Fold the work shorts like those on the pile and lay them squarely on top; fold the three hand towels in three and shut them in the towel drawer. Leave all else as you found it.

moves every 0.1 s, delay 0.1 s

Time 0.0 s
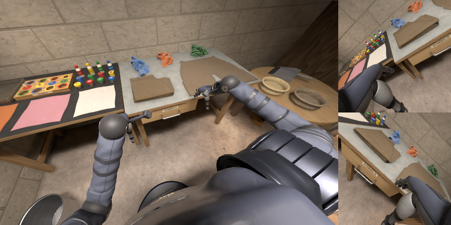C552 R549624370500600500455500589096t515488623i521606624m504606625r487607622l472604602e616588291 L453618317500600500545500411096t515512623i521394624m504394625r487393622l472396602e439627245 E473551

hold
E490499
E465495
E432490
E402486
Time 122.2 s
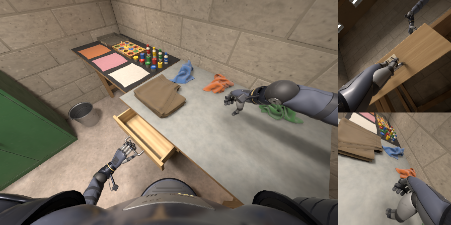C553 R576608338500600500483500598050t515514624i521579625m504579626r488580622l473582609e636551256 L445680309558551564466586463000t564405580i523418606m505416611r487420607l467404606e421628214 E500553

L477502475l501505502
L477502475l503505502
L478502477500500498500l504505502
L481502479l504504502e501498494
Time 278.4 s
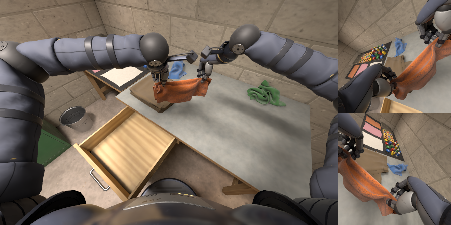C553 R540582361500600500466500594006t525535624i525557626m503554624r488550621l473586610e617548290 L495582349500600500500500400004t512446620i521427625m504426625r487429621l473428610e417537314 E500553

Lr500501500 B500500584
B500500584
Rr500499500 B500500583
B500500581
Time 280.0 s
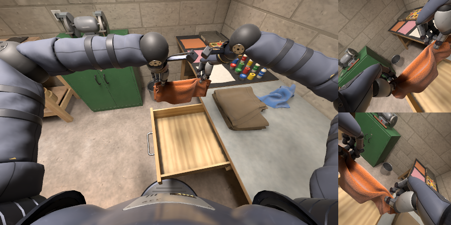C553 R541582361500600500466500594001t533537623i530557626m504549623r488549621l473586610e616548293 L495582349500600500500500400004t510446620i522429625m504426625r487430621l473428610e415537312 E500553

hold
hold
Rt488533484i491479491m501496498
Rr500499500
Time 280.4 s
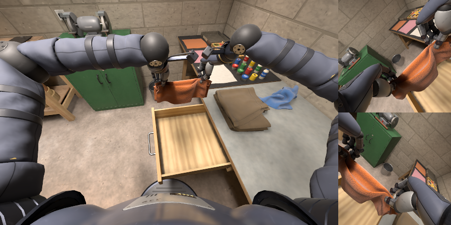C553 R541582361500600500466500594000t532537624i528557627m504548622r488548621l473586610e615548294 L495582349500600500500500400004t509446620i522429625m504426625r487430621l473428610e414537312 E500553

Ri495476490
R501500500500501500500t493530485 L499500500
hold
Rm500496498
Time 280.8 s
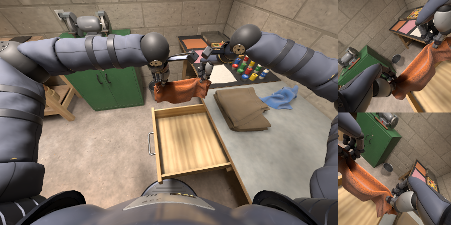C553 R541582361500600500466500594000t530540623i523558627m504548623r488547621l473586610e615548294 L495582349500600500500500400004t509446620i522429625m504426625r487430621l473428610e415537312 E500553

Rt490530485
hold
hold
hold
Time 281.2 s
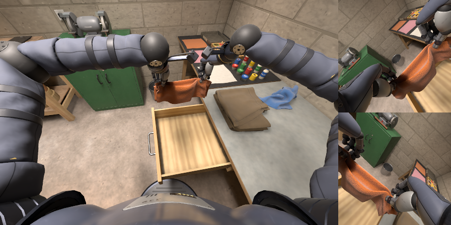C553 R541582361500600500466500594000t531540623i524558627m504548623r488547621l473586610e615548294 L495582349500600500500500400004t509446620i522429625m504426625r487430621l473428610e415537312 E500553

hold
hold
hold
hold
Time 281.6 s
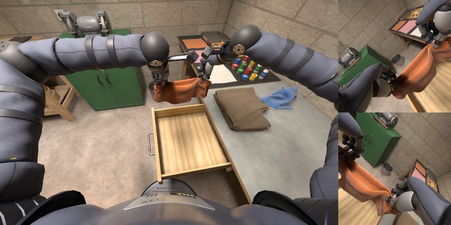C553 R541582361500600500466500594000t531540623i524558627m504548623r488547621l473586610e615548294 L495582349500600500500500400004t509446620i522429625m504426625r487430621l473428610e415537312 E500553

hold
hold
hold
hold
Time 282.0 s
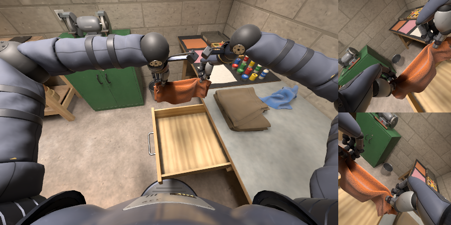C553 R541582361500600500466500594000t531540623i524558627m504548623r488547621l473586610e615548294 L495582349500600500500500400004t509446620i522429625m504426625r487430621l473428610e415537312 E500553

hold
R500508501 L500508501
R501518502501501500500 L501518502501501500500
R502529503501503500500 L501529503501502500500
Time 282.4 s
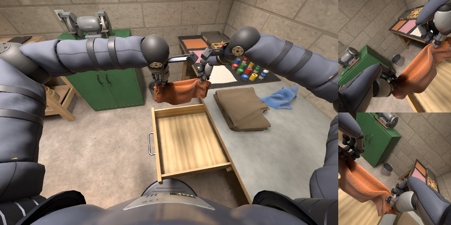C553 R541584361500600500467500594000t531540623i524558627m504548623r488547621l473586610e615549294 L495584349500600500500500400004t509446620i522429625m504426625r487430621l473428610e415537312 E500553

R502536504501504501500 L501536504502502500500
R502542504501504501500 L501541504502502500500
R501544504502503501500 L500544505502502500500e501523502
R500545504503502501500i495475489 L500546505503502499500e500521501
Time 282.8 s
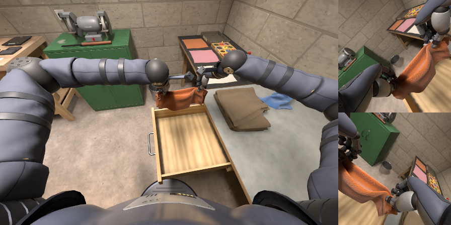C553 R541600363499600502472498596000t531540623i524559627m504548623r488547621l473586610e616556293 L496600351500600502496502400004t510445620i522429625m504425625r487430621l473428610e415546313 E500553

R500545505504502500500e498520499 L499546505503501499500
R500545505504501501500e497520499 L499545504504500500500
R499544504504500501500e497521498 L499545504504500500500
R500543501504500501500m501495498e499520496 L499543501504500499500
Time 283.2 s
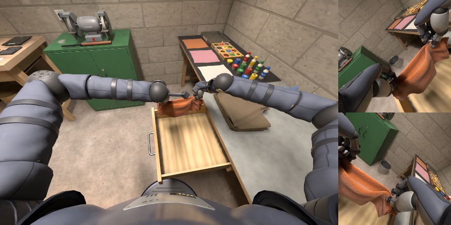C553 R541620365498600507474493596000t531541623i524559627m504548623r488547621l473586610e615564292 L496620353500600507495507400003t510445620i522428625m504425625r487430621l473428610e415555313 E500553

R500538500505500501500 L499539500505500499500
R500530499504500501500 L500531499505500500500
R500522499503500501500 L500523499i499513496
R501512500t490530485 L500512499502499500500
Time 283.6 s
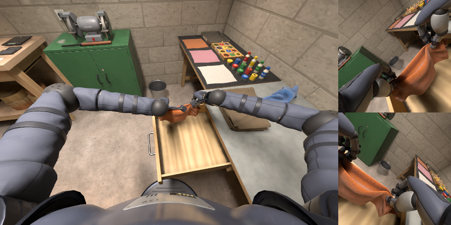C553 R541635365497599512473488596000t531541623i524559627m505548623r488547621l473586610e615573291 L496635354500599513495513401003t510445619i522428625m504425625r487430621l473428610e417566313 E500553

hold
R500499500
hold
L500500500
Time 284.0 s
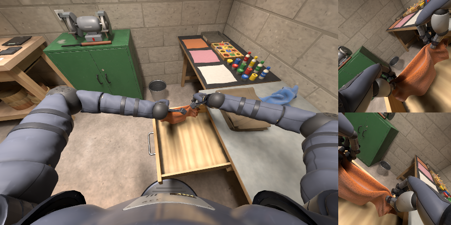C553 R541637365497599513474486595000t531541623i524559627m505548623r488547621l473586610e614575290 L496637354500599514495514401003t510445619i522428625m504425625r487430621l473428610e417568313 E500553

hold
hold
hold
hold
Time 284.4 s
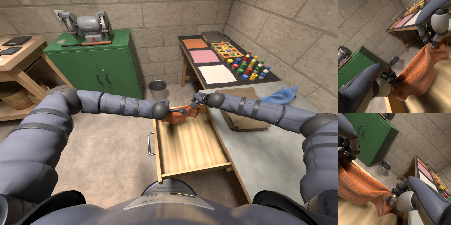C553 R541637365497599513474487595000t531541623i524559627m505548623r488547621l473586610e614575290 L496637354500599514495514401003t510445619i522428625m504425625r487430621l473428610e417568313 E500553

hold
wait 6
R501505498501500501500 L500504499
R502510496 L501510497
R503515494501501500500 L502516494501500499500
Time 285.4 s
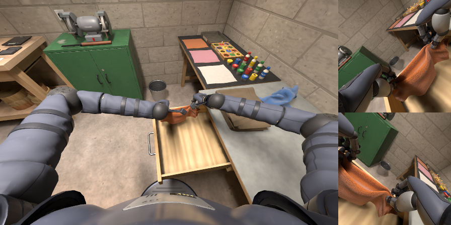C553 R541638365496599514474486595000t531541623i524559627m505548623r488547621l473586610e615575290 L496639354500599514495514401003t510445619i522428625m504425625r487430621l473428610e417569313 E500553

R503518492502501500500 L503519491502500499500
R503521488 L503521487502500500500e505513498
R503521485502500501500 L503521485e505513498
R504520483 L503520483502500500500e505515497
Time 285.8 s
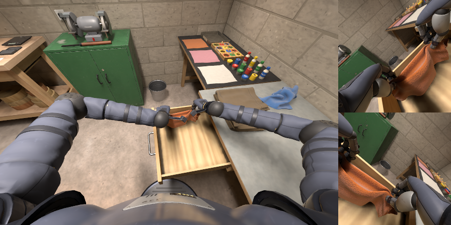C553 R543646361496599516474484595000t531541623i524559627m505548623r488547621l473586610e615580287 L497647349501599516495516401003t510445619i522428625m504425625r487430621l473428610e419574312 E500553

R504520481502500501500 L503521481502500500500e505516496
R503519481 L503519481502500500500e506515496
R503520480502500500500 L503519481502500500500e506516496
R503519480502500500500 L503519480502500500500e506517495
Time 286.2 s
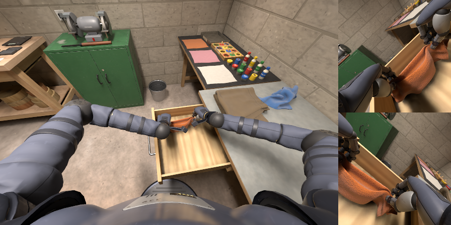C553 R544656352495598519474481595000t531541623i524559627m505548623r488547621l473586610e618586280 L498656341501598519495519402003t510445619i522428625m504425625r487430621l473428610e422582310 E500553

R503518480502500501500 L503518480502500500500e506517494
R503517480502500501500 L503517479e507516494
R503517479 L503517479502500500500e507516494
R504516479501500500500 L504516478e507516494
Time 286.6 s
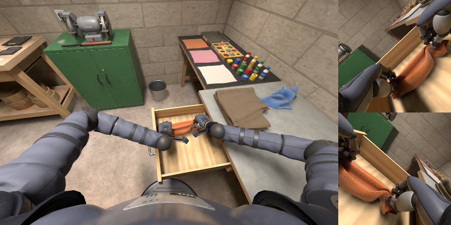C553 R545663344494598521474478594000t531541623i524559627m505548624r488547621l473586610e620590274 L500664332501598521495521402003t510444619i522428625m504425625r487430621l473428610e425589307 E500553

R504514478501500500500 L504515478e507516493
R504513478502500500500 L503513478501500500500e507514493
R503511479 L503511480e507512494
R503508483501501501500 L502508483501500500500e506510495
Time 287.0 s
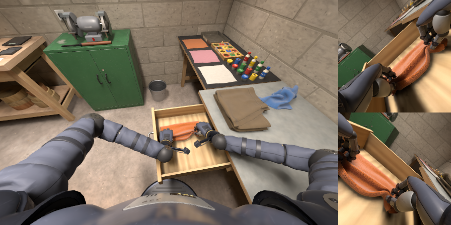C553 R547668335494597523474476594000t531541623i524559627m505548624r488547621l473586610e621592269 L501669324501597523495523403003t510444619i522428625m504425625r487430621l473428610e427594305 E500553

R502506488 L502506487501500500500e504508496
R501503494500500500500 L501503493
hold
hold
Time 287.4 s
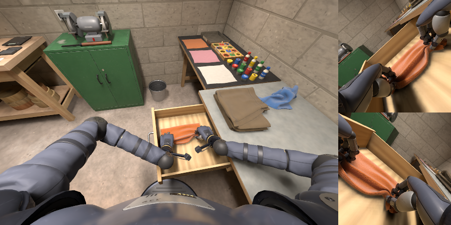C553 R547670331493597524475476594000t531541623i524559627m505548624r488547621l473586610e622593265 L502671320501597524495524403003t510444619i522428625m504425625r487430621l473428610e429598303 E500553

hold
R500501499t491525488i496479491m500499498r499503501 L500500500t508486492i499512497m500509497r500499500l500499500
R501500498t487504498i497497498m499512502r499515502 L500499499t506509502i499503500m500502499r500494501l500494500
R501500497t485478502i499516499m499524503r499530501 L500499498499500500500t505535506i499493501m500495500r500489500l500489500
R501499498499500500500t486469502i500519499m500527502r499532500l500501500 L500499498t504541505i499489500m500491500r500488500l501491500
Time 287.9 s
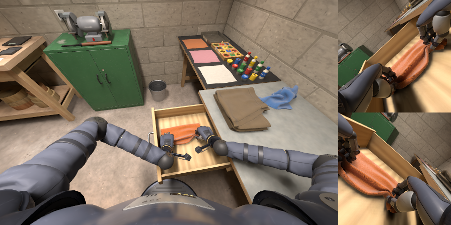C553 R548670331494597523475476594004t527540623i521562627m504555624r487556623l472586610e622593265 L502671319501597524495524403009t512451621i522427625m504426625r487426622l472424610e429598303 E500553

R500499497t490469500i500519498m500521500r500518499 L500499499t502538501i499489500l500493499
R500499497499500499500t497484499i500512498m500514499r501505499l500499500 L501498498499500499500t500518499i500495500
R501499496499500499500t499496499i500505499m500507500r501504499l500499500 L501498498t500505500m500499500
R501498497t501501500i500501500 L501498498499499500500l500499500
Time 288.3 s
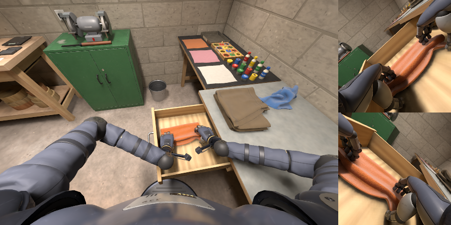C553 R548670329494597522475477594060t514508624i521584625m504583625r487581622l472586610e623592264 L502670318502597522495522403060t515491624i521416625m504417625r487416622l472415609e428598303 E500553

R501498497499500500500 L501498497
R500499496498500500500 L501498497498500500500
R500499496t500501500 L500499498
R500499497499500499500 L500499498499500500500
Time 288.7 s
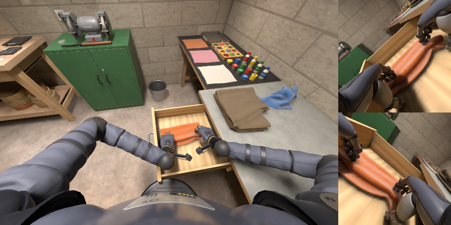C553 R548669328494598520475479594059t515510624i521583625m504584625r487584622l472586610e623592264 L502670317501598520496521402058t515490625i521416626m504417625r487416622l472414609e429598303 E500553

R500499497499500499500 L500499497499500500500
R500498497 L501498497499500500500
R501498496499500500500 L501498498499500500500
R501499496 L501498498499500500500
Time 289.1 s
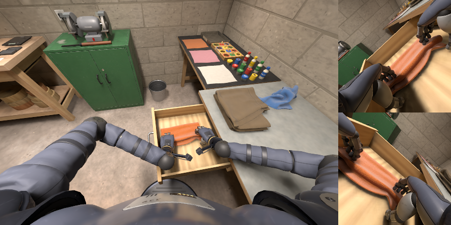C553 R548669326495598519475480595058t515510624i521583625m504584625r487584622l472586610e624591264 L503669316501598519496519402058t515490625i521416626m504417625r487416622l472414609e428598303 E500553

R501499497499500500500 L500498498499500500500
R500499497 L500499498499500500500
R500499498499499499500 L500499498
hold
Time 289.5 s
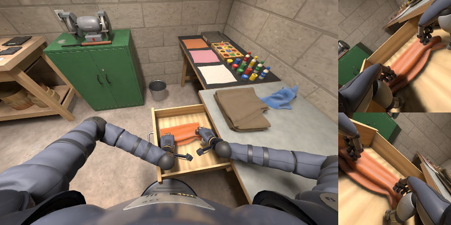C553 R548668325496598517474482595058t515510624i521583625m504584625r487584622l472586610e624590264 L503669315501598518496518402058t515490625i521416626m504417625r487416622l472414609e428598303 E500553

R500499499499500500500
R500500499
hold
hold
R499493502499500500500t500505500i500496500m500496500r500496500l500497500 L500492502498500500500t500497500i500504500m500504500r500504500l500505500
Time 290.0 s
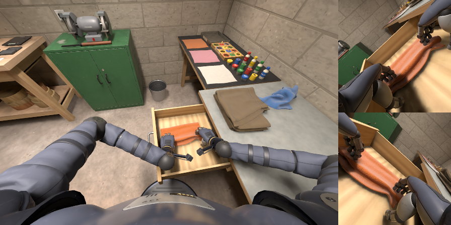C553 R549668325496599516474483595058t515510624i521583625m504584625r487584622l472586610e624590264 L503669315501598518496518402058t515490625i521416626m504417625r487416622l472414609e428598303 E500553

R497486505498499499500t500511500i500489500m500489500r500489500l500489500e502491509 L500485505497499500500t500489500i500511500m500511500r500511500l500511500e498488507
R496483510497499499500t500509500i500496500m500498500r500494500l500494500 L499483511496499501500t500497500i500501500m500501500r500506500l500505500
R496485515496499499500t500501500i500498500m500498500l500500499 L497485517495499501500t501486498i500506499m500503499r500505500l500504500
R495489523495499499500t500503500i500497500m500496500r500497500l500497500 L496490525495499500500t500496500i500504500m500504500r500503500l500503500
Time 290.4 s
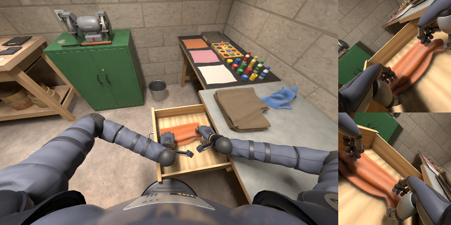C553 R548664327496599514473486595043t515519624i521576625m504577626r487576622l472578610e625587267 L503664317501599514496514401045t515483625i521423626m504424625r487424622l472422609e427594306 E500553

R494494531495500498500t501510498i500492499m500494499l500496500 L494495531495500500500m500505500l500503500
R494498535495500499500t500502500i500497500m500497500l500497500 L494498534495500500500t499500500i500501500m500500501e492484506
R494500535496500499500t500506499i500497499m500497499l500499500 L494500534495500500500t501487497i500507498m500502499e495485506
R495504532496500499500t499497501i500501500m500499500 L495504531496500500500t500501500i500501500m500502500e497490504
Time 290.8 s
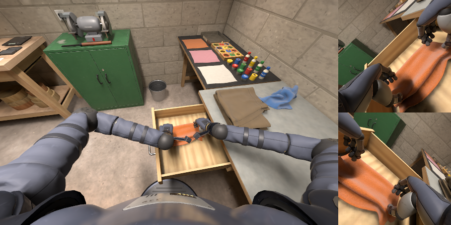C553 R545661340498600506472494596034t515524624i521571625m504573625r487573622l472575609e619585278 L500661331500600505497505400036t515477624i521427625m504426625r487427622l472425609e423586309 E500553

R495509527497500499500 L496509527497500500500t500504500m500502500
R497511520497500499500 L496511520497500500500t499507501
R498510514498500499500 L498510514
R499505508 L499506507499500500500
